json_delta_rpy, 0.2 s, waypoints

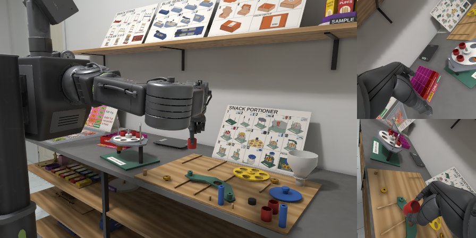R 358 -373 195, 0 0 -100, 89 46 0, 17, tips 13 17 104, 13 56 105, 6 38 53, -9 36 47, -18 35 43. L 503 321 331, 0 0 -100, -92 39 0, 54, tips 13 6 104, 12 -85 105, 5 -36 62, -8 -34 55, -18 -32 50. Base. Camera -448 -795 420, 85 50 -16, 51 -86 1

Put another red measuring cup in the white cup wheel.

{"right": {"position": {"x": 17.8, "y": 67.2, "z": 8.4}, "rotation": {"roll": 0.0, "pitch": 0.1, "yaw": 5.0}, "grip": 0.03, "thumb": {"thumb_x": 0.3, "thumb_y": 11.3, "thumb_z": -2.4}, "index": {"index_x": 0.6, "index_y": -10.4, "index_z": -3.1}, "middle": {"middle_x": 0.0, "middle_y": 0.0, "middle_z": -0.1}, "ring": {"ring_x": -0.1, "ring_y": 0.2, "ring_z": -0.1}, "little": {"little_x": 0.3, "little_y": 0.0, "little_z": -0.1}}, "left": {"position": {"x": 0.0, "y": -0.2, "z": 0.0}, "rotation": {"roll": -0.1, "pitch": 0.0, "yaw": 0.0}, "grip": 0.68, "thumb": {"thumb_x": 0.0, "thumb_y": 0.1, "thumb_z": 0.0}, "index": {"index_x": 0.0, "index_y": 0.0, "index_z": 0.1}, "middle": {"middle_x": 0.0, "middle_y": 0.1, "middle_z": -0.6}, "ring": {"ring_x": 0.0, "ring_y": 0.0, "ring_z": 0.1}, "little": {"little_x": -0.3, "little_y": -0.5, "little_z": -0.5}}, "base": {"forward": 0.0, "left": 0.1, "turn_left": 0.0}}
